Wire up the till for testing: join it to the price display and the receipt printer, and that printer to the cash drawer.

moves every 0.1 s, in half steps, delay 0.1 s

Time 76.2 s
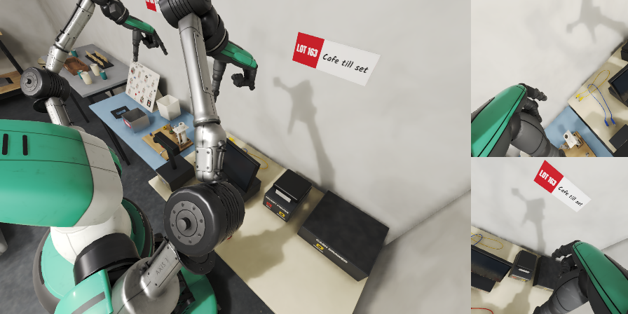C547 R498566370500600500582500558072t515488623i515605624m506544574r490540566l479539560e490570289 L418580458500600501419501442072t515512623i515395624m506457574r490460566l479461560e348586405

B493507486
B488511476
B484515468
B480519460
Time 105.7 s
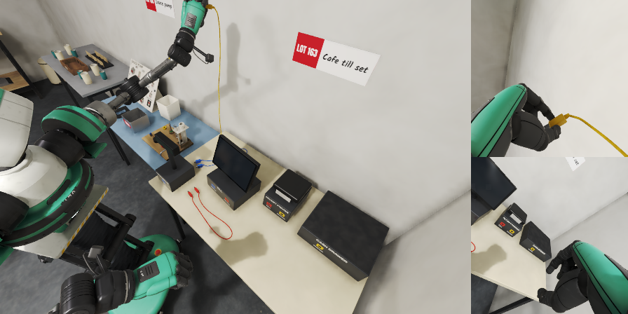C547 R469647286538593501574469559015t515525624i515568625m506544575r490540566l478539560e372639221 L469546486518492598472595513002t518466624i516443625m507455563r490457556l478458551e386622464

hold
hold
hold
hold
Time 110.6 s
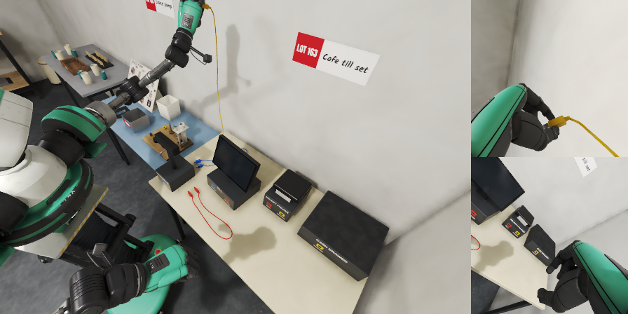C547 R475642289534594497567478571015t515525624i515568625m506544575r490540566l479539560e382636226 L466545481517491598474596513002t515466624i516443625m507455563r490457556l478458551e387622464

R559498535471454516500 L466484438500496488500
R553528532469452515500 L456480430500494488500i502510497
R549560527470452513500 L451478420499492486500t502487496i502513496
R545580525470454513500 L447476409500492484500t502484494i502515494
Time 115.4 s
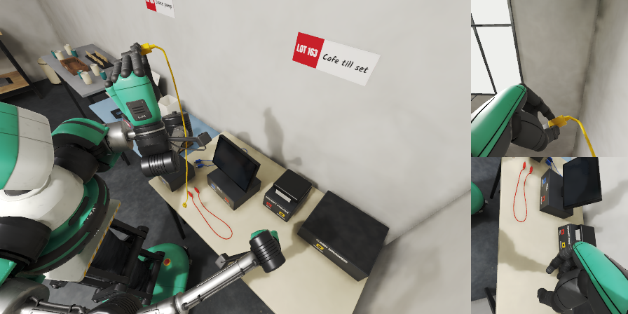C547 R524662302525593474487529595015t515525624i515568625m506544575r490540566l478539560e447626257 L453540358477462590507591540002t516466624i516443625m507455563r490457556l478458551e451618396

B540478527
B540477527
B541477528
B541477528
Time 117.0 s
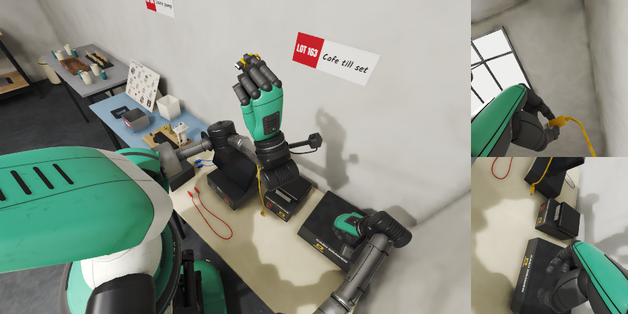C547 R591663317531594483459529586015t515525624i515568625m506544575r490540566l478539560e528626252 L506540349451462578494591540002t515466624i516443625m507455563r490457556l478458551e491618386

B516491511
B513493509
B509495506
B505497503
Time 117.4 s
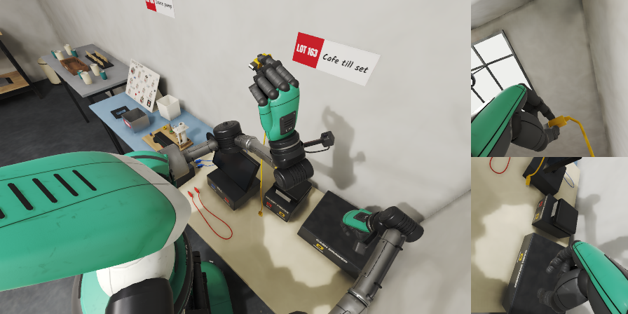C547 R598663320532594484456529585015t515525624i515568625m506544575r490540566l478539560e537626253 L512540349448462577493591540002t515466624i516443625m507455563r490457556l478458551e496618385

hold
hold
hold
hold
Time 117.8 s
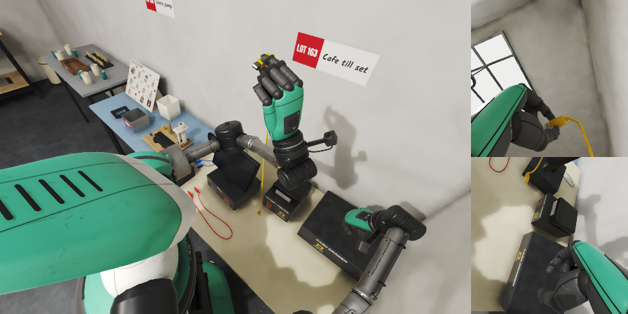C547 R599663321532593484456529585015t515525624i515568625m506544575r490540566l478539560e539626253 L513540350448462576493591540002t515466624i516443625m507455563r490457556l478458551e497618385

hold
Lt503491497i502510496
hold
hold
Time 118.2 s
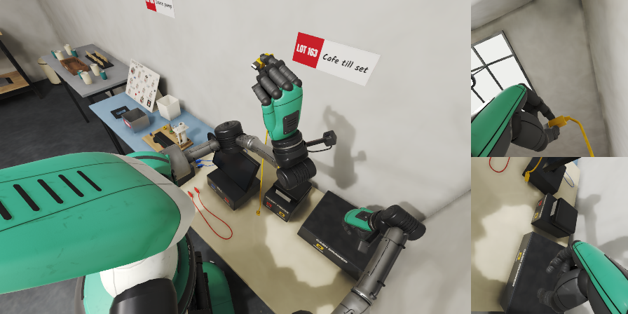C547 R599663321532593484456529585015t515525624i515568625m506544575r490540566l479539560e539626253 L513540350448462577493591540002t515466624i516443625m507455563r490457556l478458551e497618385

hold
hold
hold
Lt501490497
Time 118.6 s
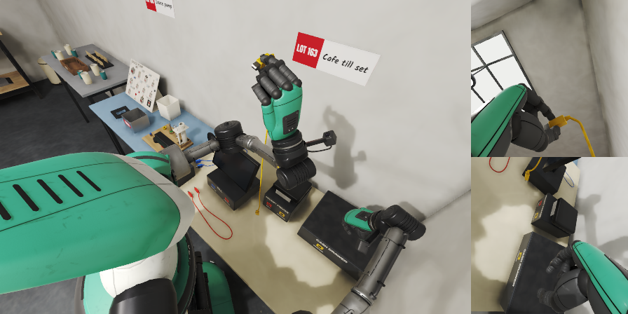C547 R599662321532593484456529585015t515525624i515568625m506544575r490540566l478539560e539626253 L513540350448462576493591540002t517466624i517443625m507455563r490457556l478458551e497618385

hold
hold
hold
hold
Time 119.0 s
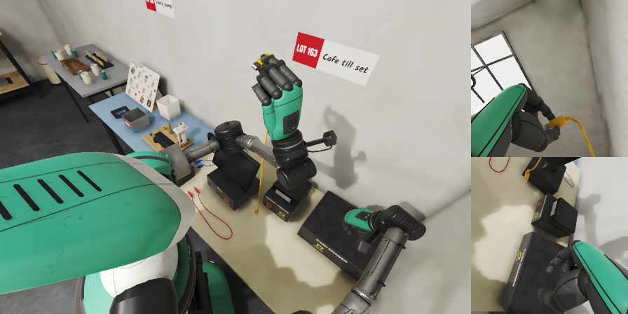C547 R599663321532593484456529585015t515525624i515568625m506544575r490540566l478539560e539626253 L513540350448462576493591540002t516466624i516443625m507455563r490457556l478458551e497618385

hold
hold
hold
hold
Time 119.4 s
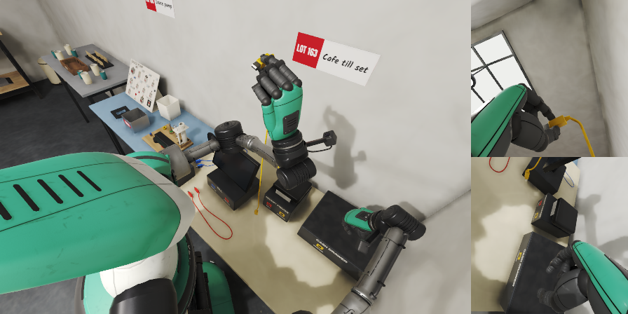C547 R599663321532593484456529585015t515525624i515568625m506544575r490540566l478539560e539626253 L513540350448462576493591540002t516466624i516443625m507455563r490457556l478458551e497618385

hold
hold
hold
hold
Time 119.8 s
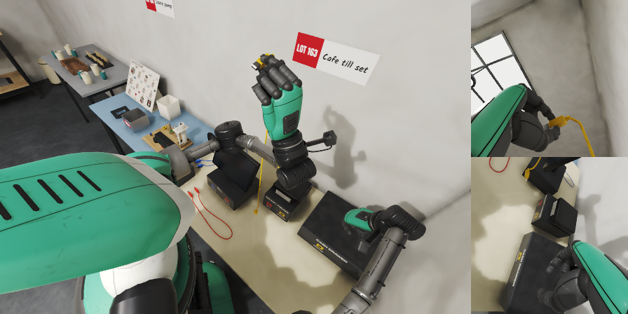C547 R599663321532593484456529585015t515525624i515568625m506544575r490540566l478539560e539626253 L513540350448462576493591540002t516466624i516443625m507455563r490457556l478458551e497618385

L499506496504502502500
L499516491508504504500
L498530487515506507500
L496542481518508509500
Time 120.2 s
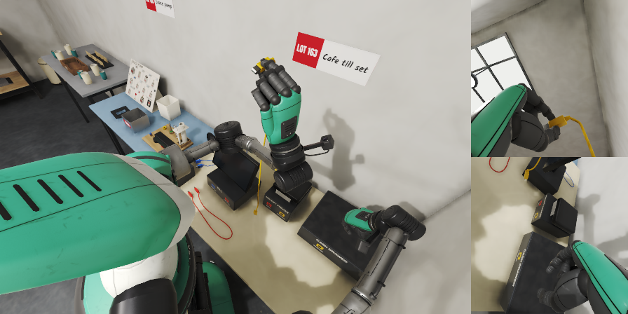C547 R599663321532593484456529585015t515525624i515568625m506544575r490540566l479539560e539626253 L513542348450458576491589544002t516466624i516443625m507455563r490457556l478458551e496619386

L497556475524512513500
L500568471529516514500
L505582465533520516500t501488497i501510496e464532539
L508592463537526518500t502486496i502513495e460530537
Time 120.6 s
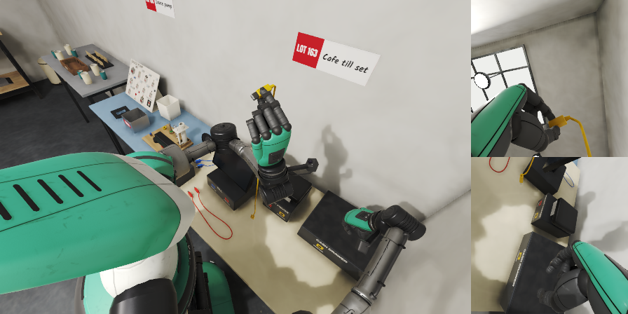C547 R599663321532593484456529585015t515525624i515568625m506544575r490540566l479539560e539626253 L513554342463439570488578561002t516466624i516443625m507455563r490457556l478458551e491626393

L515600463537532518500t502483495i503515494e463534531
L521604464534536518500t502481493i503518492e468530524
L530608462531538517500t502479492i503520491e475526517
L535608463531542517500t503477491i504522490e481524511
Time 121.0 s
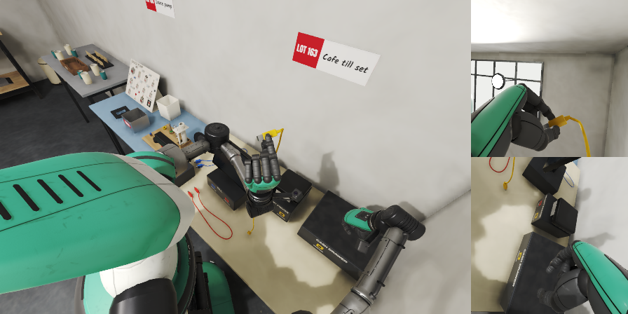C547 R598663321532593484456529585015t515525624i515568625m506544575r490540566l478539560e539626253 L518573335486420559494560580001t516466624i517443625m507455563r490457556l478458551e483633400

L538610464530544518500e486520507
R500498500 L538612467529546517500e491518504
R498484501507496503500 L537608472525546519500e496514498
R496472505513488505500 L536604478520544522500e498514497
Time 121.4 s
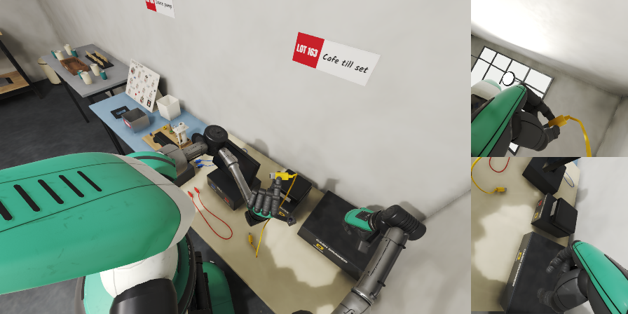C547 R599662321532593484456529585015t515525624i515568625m506544575r490540566l478539560e539626253 L527597326514409539515541590001t516465624i516443625m507455563r490457556l478458551e480638401

R493450507523480509500 L533598484515544529500e498514497
R488432511532472512500 L529590492508542533500e494516499
R475432510540464512500 L525582505498538540500e489514505
R461446510545458508500 L520576515490534546500t503481493i504519492
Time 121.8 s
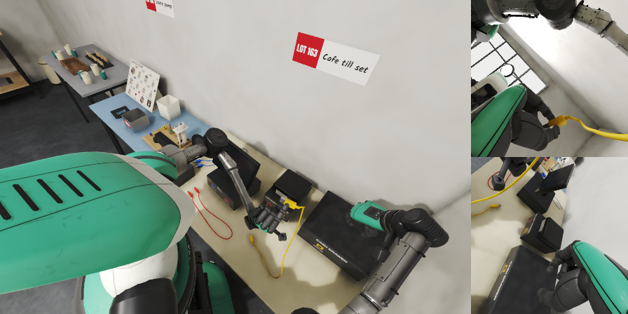C547 R596651324525596509440509579015t515525624i515568625m506544575r490540566l478539560e539623253 L536621322546413518538538584001t516465624i516443625m507455563r490457556l478458551e479641401

R440476505547454501500 L519570524485532552500t502488496i502512495
R421506498546452493500 L515564529483530556500t501491497i500510496
R405534493544450487500 L516560533481530557500i495510496
R397548491544450482500 L515560533479530558500t503491497i499510496
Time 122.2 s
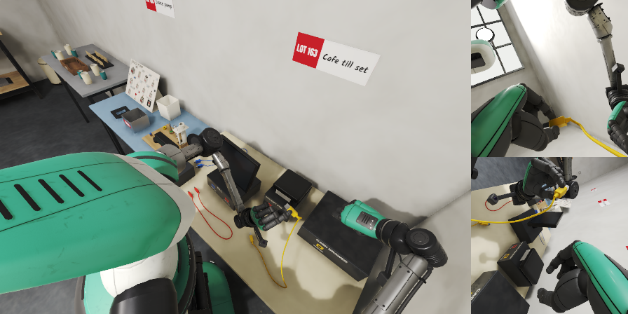C547 R582647326517586547416487553015t515525624i515568625m506544575r490540566l478539560e539634243 L541637328579440512537562570002t515466624i517443625m507455563r490457556l478458551e473643404

R397552491545452481500e467596438 L515560536479528558500t503490497i501509497e456482528
R403546494547454480500 L516558537479528558500e455478526
R419534495548460479500 L518552534481526554500t501489497i501510497e457474525
R436522498550466480500 L516548530484524547500t501490497i501509497
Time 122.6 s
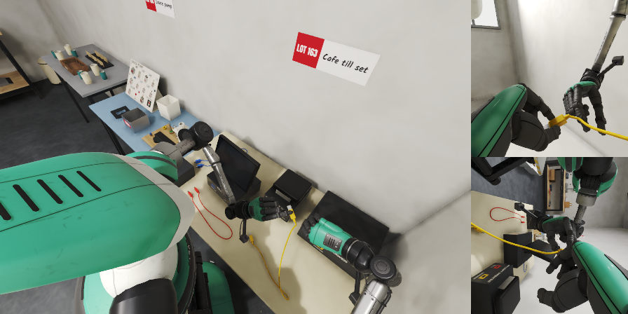C547 R561656326506563578402489517015t515525624i515568625m506544575r490540566l478539560e533654230 L546651335598480499518583552002t517466624i516443625m507455563r490457556l478458551e463640410

R455512502543474485500 L513540525486520539500t501489497i502511496
R473506507534484489500 L512532521488516532500t500490497i501510496
R485504510522490492500 L510522515493510525500
R492506513511494498500 L507514510496506515500
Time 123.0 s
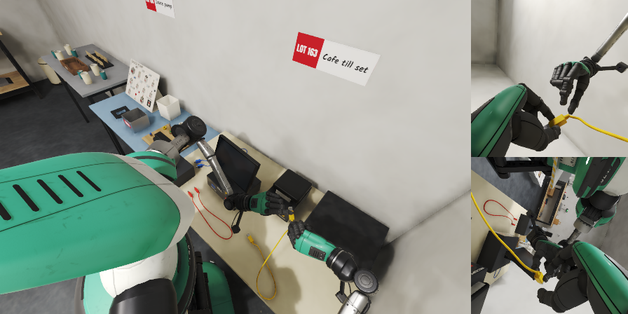C547 R552657327498537593400497499015t515525624i515568625m506544575r490540566l479539560e526665227 L548660340599506486500591542002t517466624i516443625m507455563r490457556l478458551e456636414

R496504508504498499500 L502506503497504507500
L499502503
hold
R500500500
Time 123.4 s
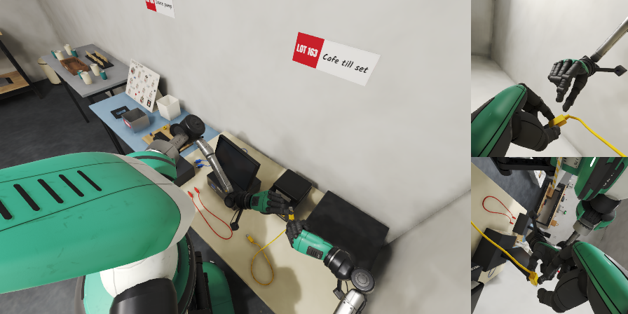C547 R551658328497534594400498497015t515525624i515568625m506544575r490540566l479539560e525666228 L549662341598511484497591541002t517466624i516443625m507455563r490457556l478458551e455635414

hold
hold
hold
hold
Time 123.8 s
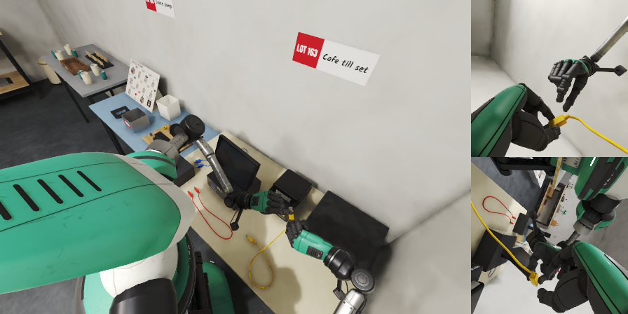C547 R552658328497534594400498497015t515525624i515568625m506544575r490540566l479539560e525666228 L549662341598511484497591541002t517466624i516443625m507455563r490457556l478458551e455635414

hold
hold
hold
hold
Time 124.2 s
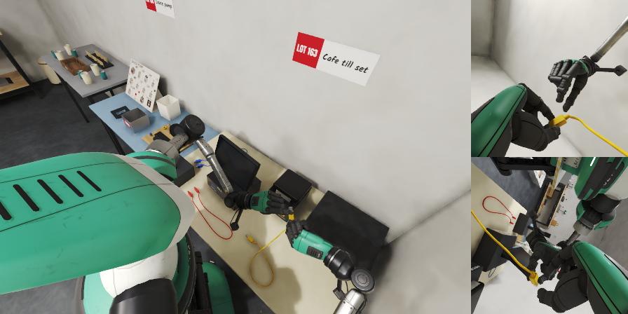C547 R552658328497534594400498497015t515525624i515568625m506544575r490540566l479539560e525666228 L549662341598511484497591541002t517466624i516443625m507455563r490457556l478458551e455635414

hold
hold
R498502504497498502500
R495506511495496506500
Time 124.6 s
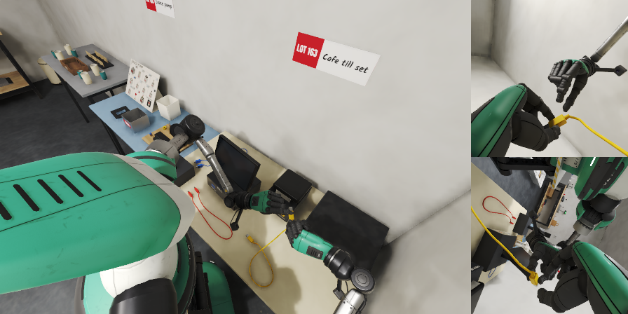C547 R552658328497534594400498497015t515525624i515568625m506544575r490540566l479539560e525666228 L549662341598511484497591541002t517466624i516443625m507455563r490457556l478458551e455635414

R492512520494494509500
R491516526494494509500
R492518527495496506500
R494516523495498503500t500503500i500499500
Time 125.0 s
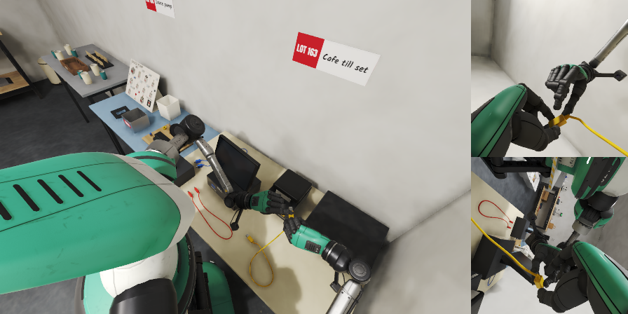C547 R550661333491538592401492493015t515525624i515568625m506544575r490540566l479539560e526666232 L549662341598511484497591541002t517466624i516443625m507455563r490457556l478458551e455635414

R496512515t500505500i500497500
R497508509500500500500
Rt500501500i500499500 Lt499490497
Rt501508498i501493498m500500499r500500499l500500499
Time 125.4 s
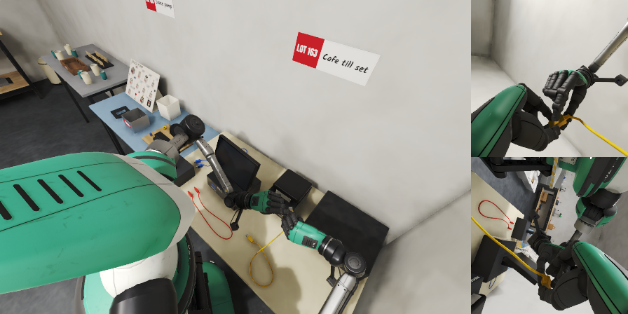C547 R549663336490539591401491493010t515530624i515565625m506544575r490540566l479539560e526666236 L549662341598511484497591541002t517466624i516443625m507455563r490457556l478458551e455635414

Rt500502500i500499500r500500499
Rt500504500i500495501r499500500
Rt500502499i500500501r499500500
Rt501515495i502487496m500500498r500500498l501500498
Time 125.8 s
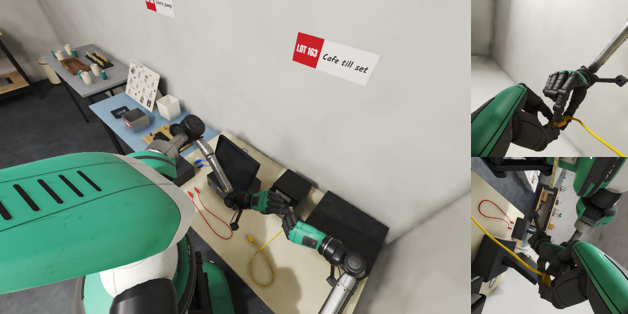C547 R549663336490539591401491493006t515532624i515562626m506544574r490540566l478539559e526666236 L549662341598511484497591541002t515466624i516443625m507455563r490457556l478458551e455635414

Rt502526489i504477489m500500497r501500497
Rt503531486i505473486m500500497l501501497
Ri505475487m500500497r500500497
Rt504532485i505473486m500500497r500500497l501500498 Lt501488496i502512496
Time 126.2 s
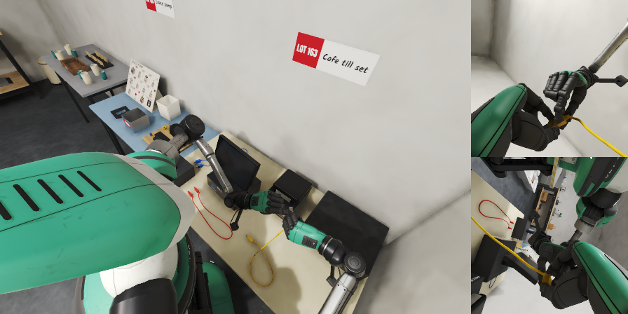C547 R549663336490539591401491493001t515535623i516558624m506544571r491540563l479540557e526666236 L549662340598511484497591541002t516466624i516443625m507455563r490457556l478458551e455635414

Rm500500497l500500498 Lt501485495i502515495
Rm500500497r500500497l500500498 Lt501482494i503517493
Rm500500497l500500498 Lt502480493i504519492
Lt501484495i503515494
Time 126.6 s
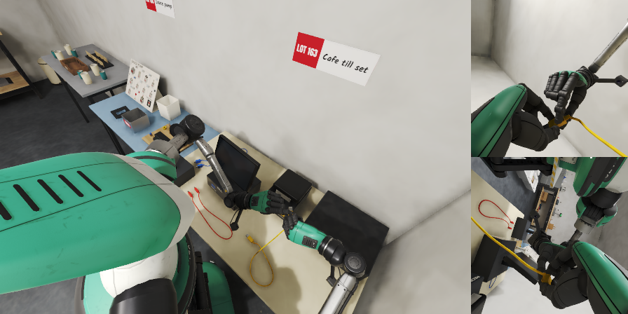C547 R549663336490539591401491493001t515535623i517558624m507544567r491540560l479540554e526666236 L549662340598511484497591541001t516466624i516443625m507455563r490457556l478458551e455635414

Rm500500497r500501498l500501498 Lt500495498i500505498
Lt499501500i495500500
L502500499t499502500i498499500
Rm500501498r499501499l500501499 Lt500502500i499498500
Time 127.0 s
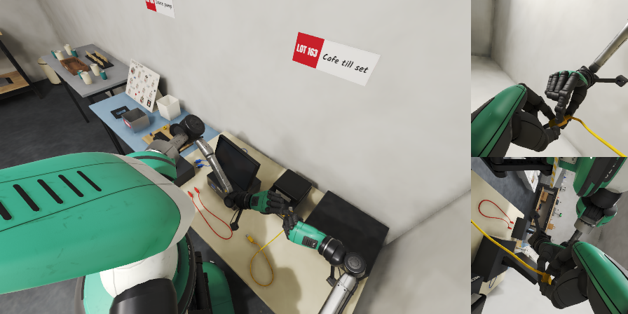C547 R549663336490539591401491493001t515535623i517558624m507544564r491541557l479541552e526666236 L549662341598511484497591541003t516467624i517442625m507455563r490457556l478458551e455635414

Lt500503500i499498500
Lt500503500i498497500
Rt506531485r500501499 Lt500502500
Li499497500m500500502r500501502l500501501
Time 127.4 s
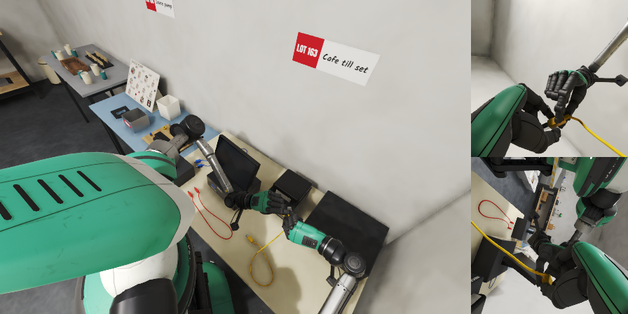C547 R549663336490539591401491493001t514535623i517559624m507545562r490541557l478542551e526666236 L549662341598511484497591541008t516470624i516439625m507455563r490457556l478458551e455635414

Li500497500m500503504r501503503l501503503
R502502499 Lt499502500i500497500m500500505r500502506l500501504
R504512495496502505500 L493498500t499504500i500495500m500502506r500501504l501501503
R506528488491504508500 L487498502m500500507r500500503l500499504
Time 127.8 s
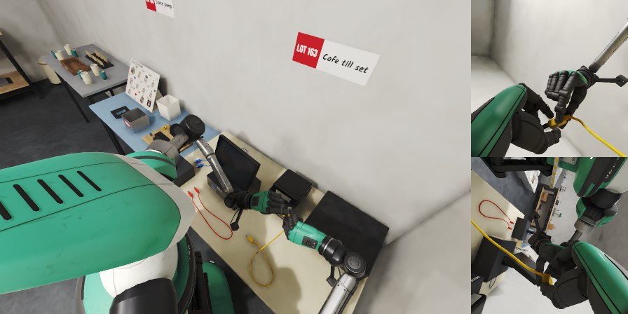C547 R549664336490539591401490493001t515535623i517559624m507545562r490542556l478542551e526666236 L549662341598511484497591541010t516471624i515435625m507457567r490460560l478460554e455635414

R517550483487512509500 L488496504501500504500r500499504l501501504
R533570477481522508500e491508472 L498492504502498511500m500499504l501501504
R551584475477536506500e489508464 L527490501504498519500r500500502
R567594473475546503500t507531485i504473487r500501500 L558492499502498528500r500500502l500500501
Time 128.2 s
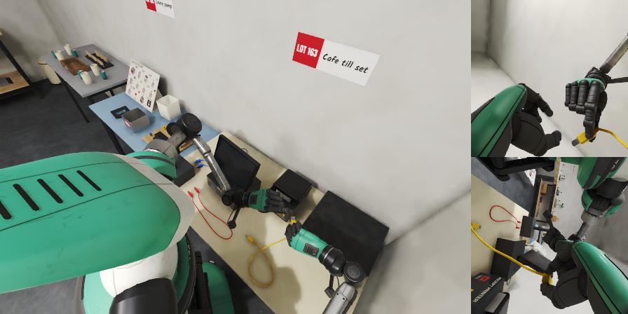C547 R555676332498549587402484507001t515535623i517559624m507545562r490542556l478542551e525668232 L548661341598516485491591542015t515474624i515432625m507457573r490459564l479461559e452634415

R576598477474550498500 L590496496503496537500r500501501e543474492
R581596480475554493500 L611506496505496543500e564472483
R578594483477552491500 L613526495506496544500e575474475
R570592486478548493500 L606546495505494545500e581478466
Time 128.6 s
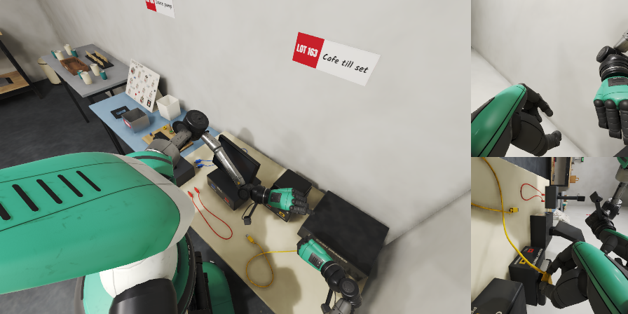C547 R572697327529564571411491545001t517536623i516559624m507545562r490543556l478542551e522670226 L568662341590542488467584543015t515474624i515432625m507457574r490460566l479461559e460629413

R554582487482538495500 L594572496505494545500e580480462
R539564493489526495500 L585586497505496545500e584486449
R519548496493514497500 L581600498507496546500e584490442
R507526500 L580602496507494546500e588488427
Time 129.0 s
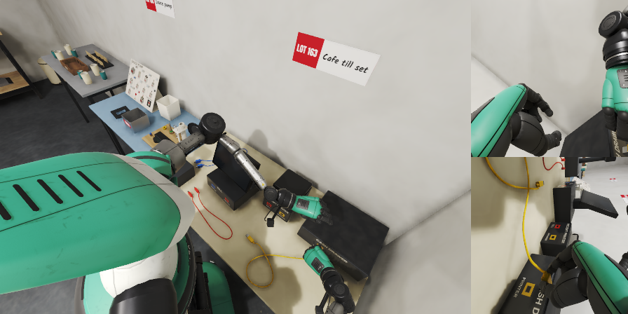C547 R583713324546569556423499564001t518536623i516560625m507545562r490543556l478542551e520672227 L585677341574566492443569544015t515474624i515432625m507457574r490460566l479461559e477626405

R502516499499502498500 L573602496505494543500e584496420
L565584496505494535500e571496417
L548574499504496527500e555510428
Rt502530486i506472486 L533554499504498517500e536516446
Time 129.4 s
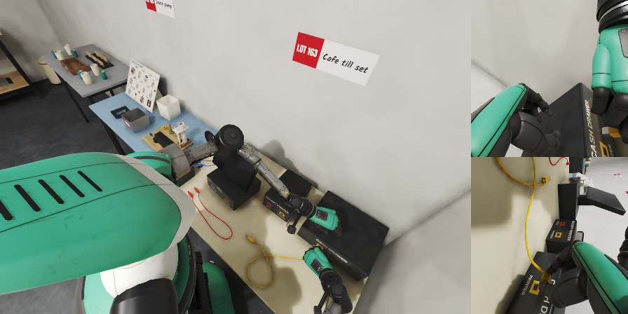C547 R584717324548570554425500566001t518536623i516560625m507545562r490543556l478542551e520673228 L599698340551586496424547544015t515474624i515432625m507457574r490460566l479461559e494626389

L514546500501498509500
R498498501 L506532501
L501524502
L498520501
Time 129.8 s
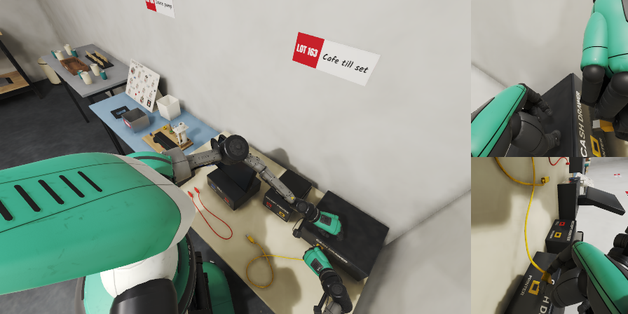C547 R584717324548569554425500566001t518536623i516560625m507545562r490543556l478542551e520673228 L604708340544590497420541543013t515473624i515432625m507457574r490460566l479461559e498631382

L497520499503500501500t500503501
hold
Lt502508503
Lt502509503
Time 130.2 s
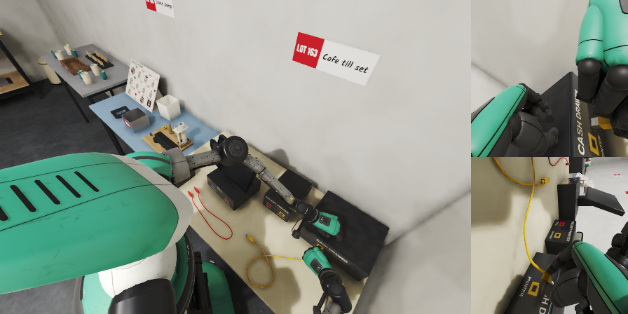C547 R584717324548569554425501566001t518536623i516560625m507545562r490543556l478542551e520673228 L603709340544590498419540543009t514468622i515432625m507457574r490460566l479461559e499631381

Lt503511503
Lt503512503
Rt501529486i506471485 Lt503513503
R506502501 Lt503514503
Lt503515503
